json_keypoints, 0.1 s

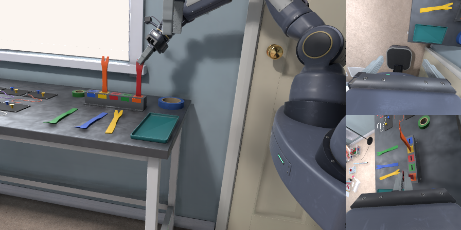R 630 -423 190, 53 33 -78, 0 -92 -38, 3. L 443 -48 328, 0 0 -100, 0 -100 0, 110. Camera 325 588 344, 15 -93 -33, -98 -18 7
{"right": {"points": [566.6, -462.0, 284.2, 630.2, -412.3, 194.7, 630.2, -433.5, 185.9]}, "left": {"points": [443.4, -47.9, 448.1, 443.2, -112.6, 328.0, 443.3, 17.4, 328.2]}}

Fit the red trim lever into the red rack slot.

{"right": {"points": [565.8, -461.9, 295.9, 629.5, -413.7, 205.8, 629.6, -432.2, 198.1]}, "left": {"points": [443.5, -47.8, 448.0, 443.5, -112.7, 328.0, 443.5, 17.3, 328.1]}}
